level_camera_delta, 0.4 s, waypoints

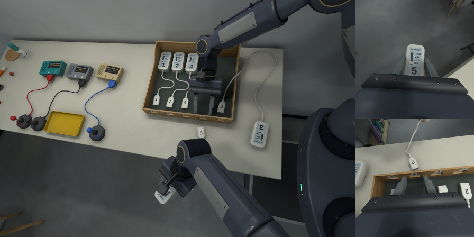R -12 627 239, -14 69 -71, -98 0 19, 44. L -139 621 -38, -46 78 -43, -69 -1 72, 49. Camera 672, -16 94 32, 99 17 0

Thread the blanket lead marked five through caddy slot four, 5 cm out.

R529440529502513500500 L506433523497509503490
